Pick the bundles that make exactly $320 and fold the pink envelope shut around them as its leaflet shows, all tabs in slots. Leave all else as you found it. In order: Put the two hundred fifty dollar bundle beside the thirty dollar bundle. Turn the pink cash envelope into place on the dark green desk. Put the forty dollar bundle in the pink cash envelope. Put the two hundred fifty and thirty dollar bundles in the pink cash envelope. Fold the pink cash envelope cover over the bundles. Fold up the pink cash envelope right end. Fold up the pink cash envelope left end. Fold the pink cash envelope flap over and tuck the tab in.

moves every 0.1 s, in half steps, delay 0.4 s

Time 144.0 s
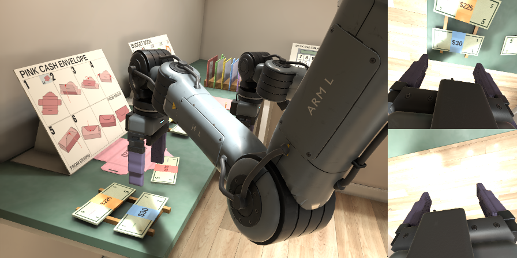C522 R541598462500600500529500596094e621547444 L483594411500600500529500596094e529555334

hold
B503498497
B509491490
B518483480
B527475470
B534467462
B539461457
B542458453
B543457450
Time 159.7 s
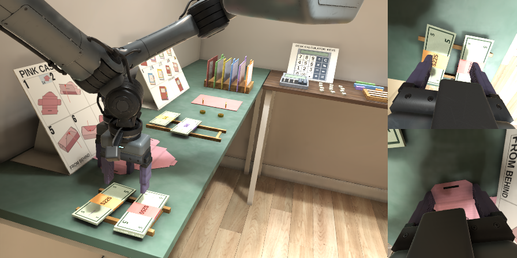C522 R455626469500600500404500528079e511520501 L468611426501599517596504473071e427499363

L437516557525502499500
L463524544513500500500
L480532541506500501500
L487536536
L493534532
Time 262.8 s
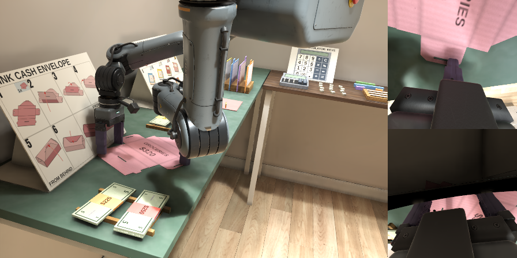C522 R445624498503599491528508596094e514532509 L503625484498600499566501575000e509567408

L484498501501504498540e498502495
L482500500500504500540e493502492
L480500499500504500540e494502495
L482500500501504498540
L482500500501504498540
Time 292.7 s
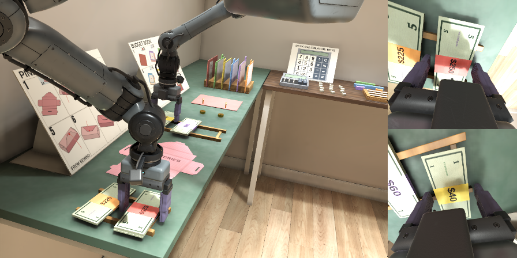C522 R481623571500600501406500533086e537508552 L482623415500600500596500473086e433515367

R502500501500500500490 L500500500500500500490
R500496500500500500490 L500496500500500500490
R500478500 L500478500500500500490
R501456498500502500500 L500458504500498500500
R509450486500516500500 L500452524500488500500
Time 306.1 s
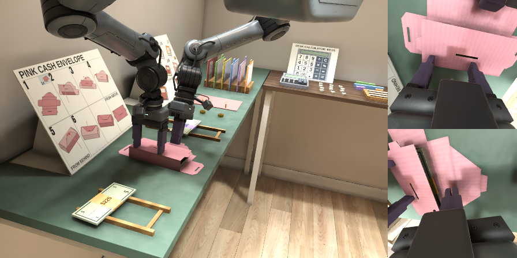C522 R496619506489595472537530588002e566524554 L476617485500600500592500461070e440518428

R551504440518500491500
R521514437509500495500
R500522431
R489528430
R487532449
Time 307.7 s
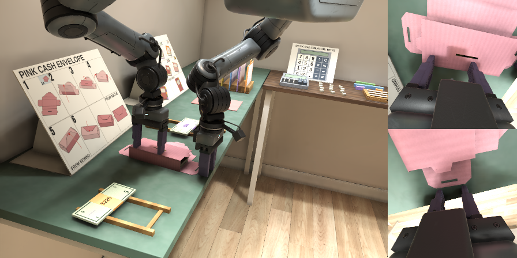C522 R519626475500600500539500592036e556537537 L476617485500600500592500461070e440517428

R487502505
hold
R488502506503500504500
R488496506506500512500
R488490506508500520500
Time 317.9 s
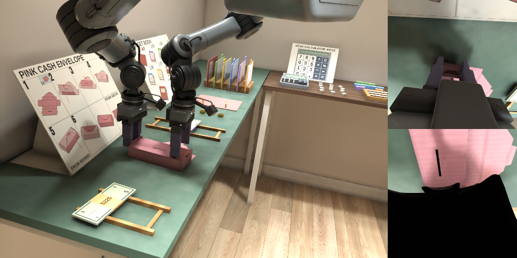C522 R499615489500600500519500598081e541524543 L461619499500600500537500593036e448525431

R499508562500430500500 L528492493520554509540
R498506564500430500500 L533496491524560509540
R498506564500432500500e505466522 L536496490526560510529e469492443
R497508561500432500500e502466519 L536496490526560510500e471486449
R497510561500432500500e502472514 L537496493524560509500e474486452
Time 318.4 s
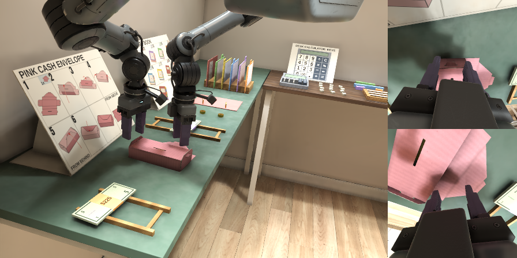C522 R499617506500600500455500589051e544514552 L462612499496599510558494581055e443523426

R500518547500446500500 L537496491524560509500e477486456
R501534525500472500500 L537494491526560510500
R500538509 L538494489526562510500
R500530500 L539496488524562509500
R500516500 L537498491524558509500
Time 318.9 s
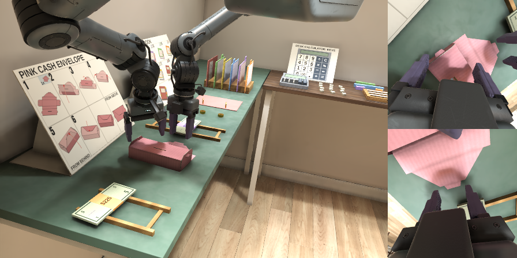C522 R498619523500600500410500545051e546505558 L472611497500594535594488532092e436521412

R500506500 L533502491523552509500e491490487
L524514492515536505500
L511526496508516502500
L503530499
L501524498
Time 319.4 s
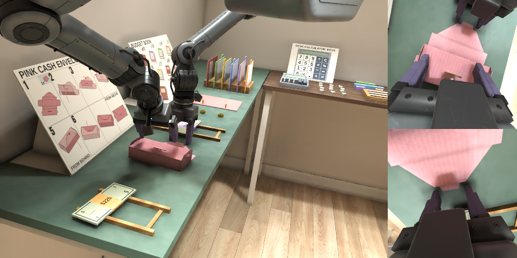C522 R498626525500600500407500538051e546508556 L483610494517584551597497474092e432518402

L500516500
hold
L499512497497500501500
hold
hold
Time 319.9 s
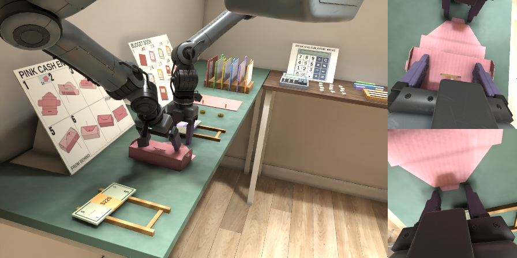C522 R498626525500600500407500538051e546508556 L485615494522581554593500463092e432519402

R500504496
R499502493
R499502488
R498502486
R500502491
hold
R500502496500500500460
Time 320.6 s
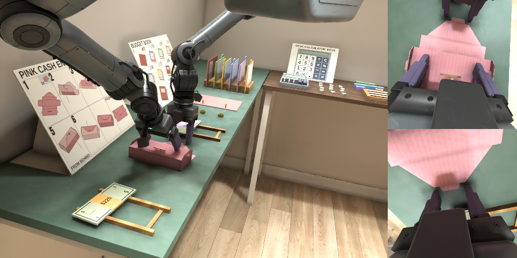C522 R498626525500600500407500538051e545508556 L485615494522581554593500463092e432519402

R500502496500500500460
R500502496500500500460
hold
R503502499500500500460
R503502499499500502490
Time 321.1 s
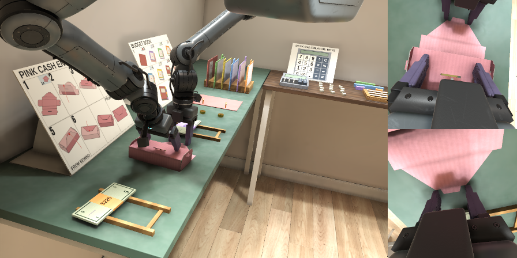C522 R498626524500600501407500538051e545509556 L485615494522581554593500463092e432519402

R503502499500500500490
R503502499500500500490
hold
hold
hold
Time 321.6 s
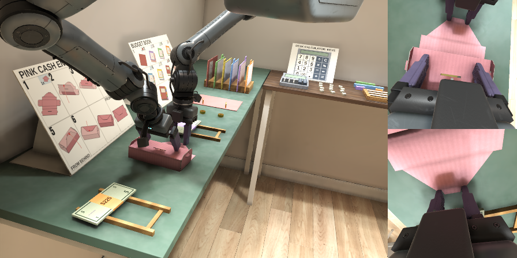C522 R497626523500600500407500537038e545509556 L485615494522581554593500463092e432519402

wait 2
R503502499516500494500 L502514496
R503500499531500486500 L502516496
R501500498538500485500
R502500496539500483500
R502500496536498484500e432518425
R502500496530498488510
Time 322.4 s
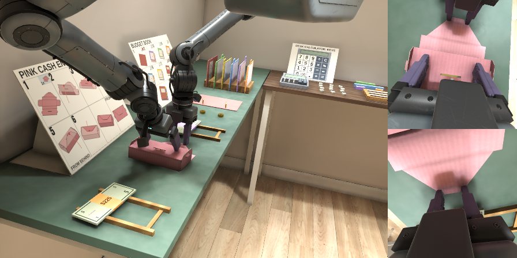C522 R497626523502600505407500538038e542509554 L485615494522581554593500463092e433519402

R502500496517496493500
R501502498505496498500
hold
hold
hold
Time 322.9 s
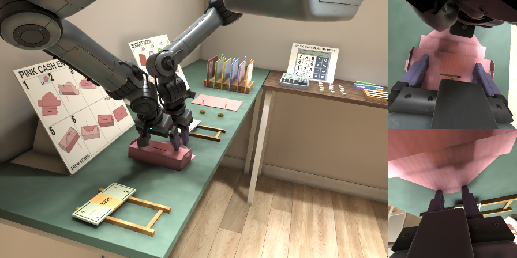C522 R497624523516591539408500539038e524514536 L485615494522581554593500463092e433519402

R504504497497500501500
R507504503483500507500
R509504509467500513500
R513506515456500517500
R509506518456500519500
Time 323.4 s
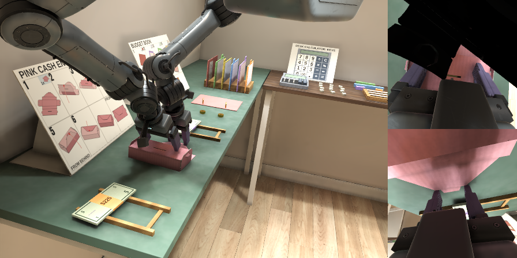C522 R497624523516590541407500537048e523514535 L485615494522581554593500463092e433519402

R507506517464500516500
R503506508472500511464
R502504505486500507500
hold
hold
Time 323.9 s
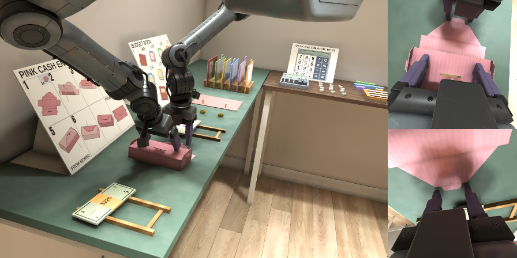C522 R499625526505599513407500537048e540509552 L485615494522581554593500463092e433519402

hold
hold
hold
R500502496
R497504492
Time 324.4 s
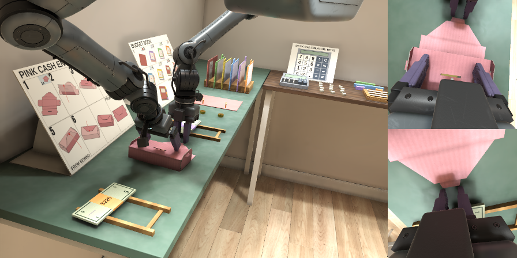C522 R499626527500600500407500537015e547508557 L485615494522581554593500463092e433519402

R495504487
R495504482
R498502486495500502500
R498500486489500504500
R498500486486500507500
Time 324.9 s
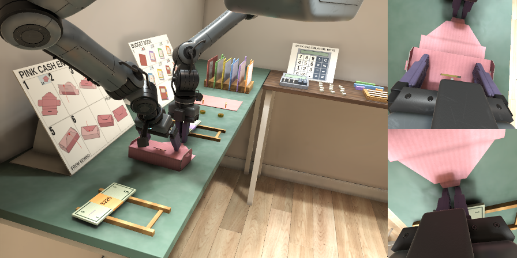C522 R499626527500600501407500537012e547508557 L485615494522581554593500463092e433519402

R498500486483500507500
R498498486484500506500
R497498488489500504500
R498496486504500497500e482496496
R498494486520500492500e457496484
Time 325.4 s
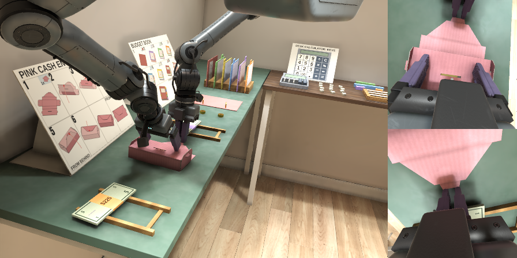C522 R498626526497600495407499537012e549508558 L485615494522581554593500463092e433519402

R496494485525500490500
R495496482525500490500
R495500482516500494500
R498502486
R498506490493500501500
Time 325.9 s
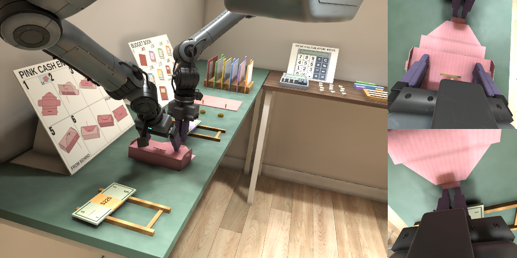C522 R498624525500600501407500538012e547507558 L485615494522581554593500463092e432519402

R496510489487500505500
R499508493487500505500
R500504496489500504500
R501502498494500504500
hold
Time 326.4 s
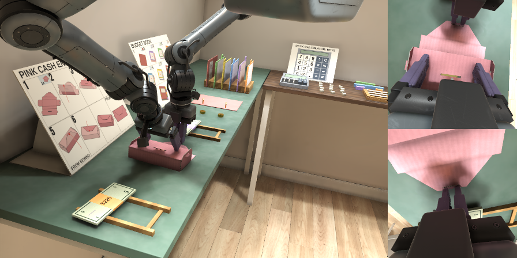C522 R497625522503600506407500538012e540509553 L485615494522581554593500463092e433519402

hold
hold
hold
R503502499
hold
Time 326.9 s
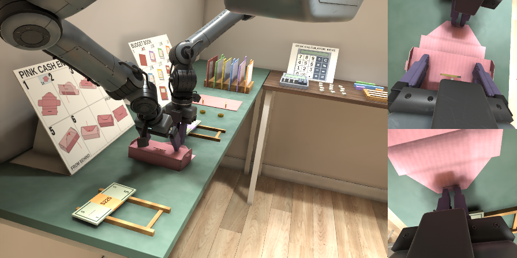C522 R497625521500600500407500538012e544509555 L485615494522581554593500463092e433519402

R505502498
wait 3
R505490504
R507478512
R508488520
R509506522
R507520512
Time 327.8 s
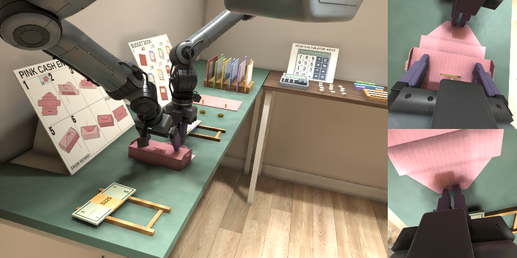C522 R497625521500600500407500538012e544509555 L485615494522581554593500463092e433519402

R504524502
R500516496
hold
hold
hold
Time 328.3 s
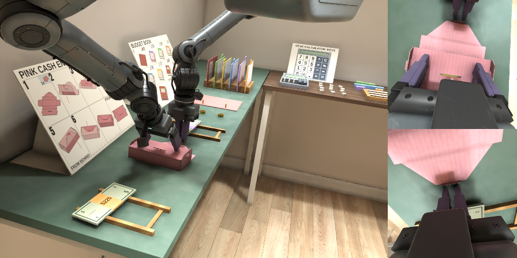C522 R499625525500600500407500538012e547508557 L485615494522581554593500463092e433519402

R497506492
R495504487
R492504480
R492504479
R497502488492500503500
R497500488483500507500e520492514
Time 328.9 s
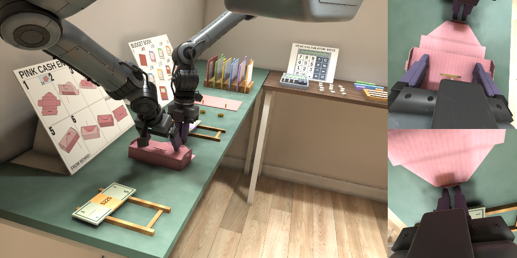C522 R499626525500600500407500538012e546509556 L485615494522581554593500463092e433519402

R497496488475500510500
R497494488467500513500
R495492487464500516500
R495492482466500515500
R492496476475500510500
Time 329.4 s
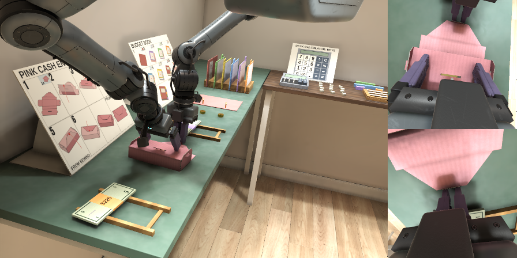C522 R498626523498600496407500538012e547508557 L485615494522581554593500463092e433519402

R489498468484498506500
R485496457491498505500
R480494448
R478492443497498501500
R481492447503498499500
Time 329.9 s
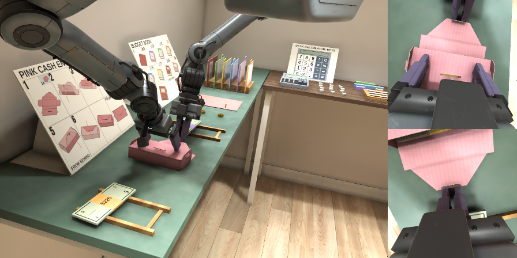C522 R497624523488594470408500538012e558508561 L485615494522581554593500463092e432519402

R489498457511500496500
R490500455514500493500 L504516506
R489504457
R489508457497498501500
hold
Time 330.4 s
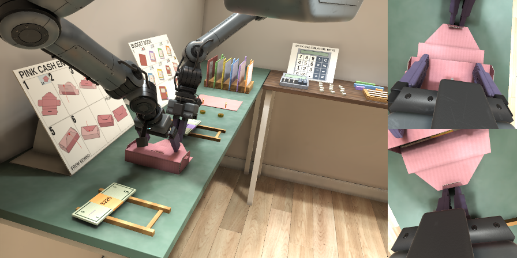C522 R494622517488595471407500537012e556508561 L485615493522582553593500462092e432519401

hold
hold
hold
R502500501
R504498502
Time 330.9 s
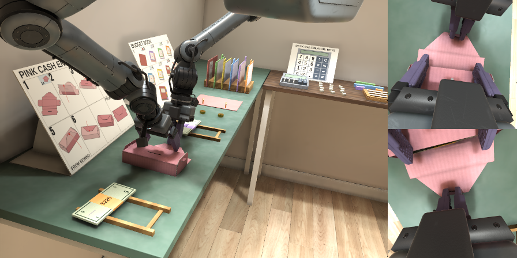C522 R493622511491597478407500537012e550510558 L485615494522581554593500462091e433519402

hold
hold
hold
R505492513511498496500 L503502493
R509486528522496491500 L500490487
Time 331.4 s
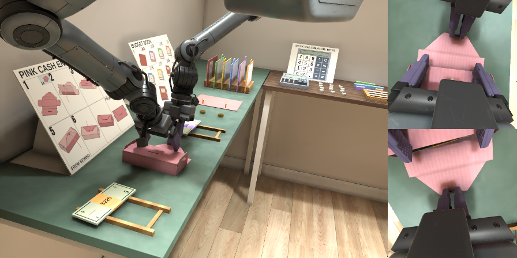C522 R493622512491597478407500537012e550509558 L485615494522581554593500462091e433519402

R510496534528498489500e465486490 L491486472500496500500
R510512534527500491500e465494485 L480492457500494500500
R507524519519500493500 L487506463
R502526505509500495500 L497516483500498500500
R502516501 L499520497
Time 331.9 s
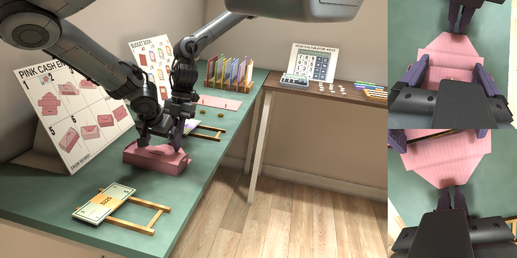C522 R494620515494599486407500536012e548507558 L485614492522582553593500462092e432519401

R503506499 L498518499e503504508
R502502501 L498520499
hold
hold
hold
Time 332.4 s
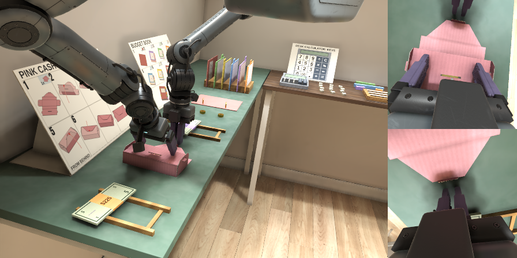C522 R495624519500600500407500536012e542508554 L483615486520581554594500465092e431518394

hold
R499502493500498500500
R498504486
R497504483
R496502485
R497502488
R499500493
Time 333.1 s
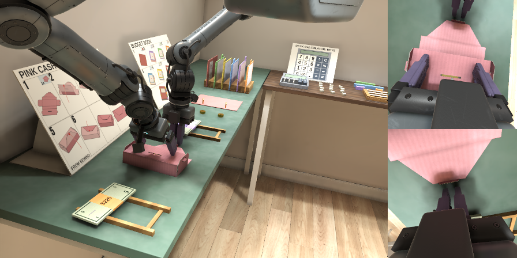C522 R495625518500600500406500535012e542509554 L483615486520581555594500465092e431518395

R500498496495500502500
R500494496489500504500
R500492496486500507500
R499490493483500507500
R498488490479500508500
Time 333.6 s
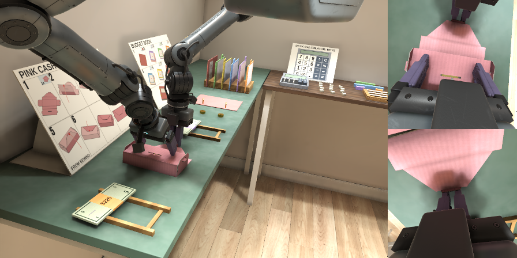C522 R494625515500600500406500535012e540510552 L483615486520581555594500465092e431518395

R497486488476500508500
R496486485476500508500
R495486482479500508500
R492492476481500507500
R491498472486500507500
